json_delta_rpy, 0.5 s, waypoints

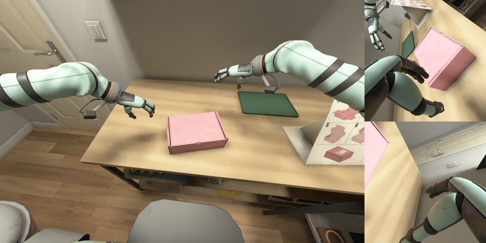R 596 -124 212, 42 13 -90, 16 97 21, 81, tips 13 -11 103, 18 89 104, 4 89 105. L 427 197 167, 15 -1 -99, -25 97 -4, 49, tips 13 -9 104, 17 -70 105, 3 -70 105. Base. Head 6 44. Camera 142 10 508, 62 8 -78, 11 -99 -1

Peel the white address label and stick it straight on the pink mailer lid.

{"right": {"position": {"x": 75.5, "y": -106.9, "z": 72.6}, "rotation": {"roll": 1.8, "pitch": -30.6, "yaw": -15.9}, "thumb": {"thumb_x": 0.0, "thumb_y": -0.2, "thumb_z": 0.1}, "index": {"index_x": 0.0, "index_y": -0.3, "index_z": 0.2}, "middle": {"middle_x": 0.0, "middle_y": 0.7, "middle_z": 0.0}}, "left": {"position": {"x": 0.1, "y": -0.2, "z": 0.0}, "thumb": {"thumb_x": 0.1, "thumb_y": 0.4, "thumb_z": 0.0}, "index": {"index_x": 0.0, "index_y": 0.2, "index_z": 0.0}, "middle": {"middle_x": 0.0, "middle_y": -0.1, "middle_z": 0.0}}, "base": {"forward": 0.1, "left": -0.1, "turn_left": 0.0}}
